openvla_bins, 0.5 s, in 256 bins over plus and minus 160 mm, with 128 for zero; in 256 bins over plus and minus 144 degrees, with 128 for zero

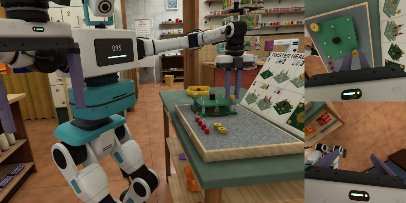R -201 22 382, 6 96 28, -57 26 -78, 128. L 331 -23 810, 6 96 28, 100 -6 -1, 26. Base. Camera 333, -6 -96 -28

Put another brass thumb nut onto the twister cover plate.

128 128 128 128 128 128 255 129 135 130 128 128 128 1 128 128 128
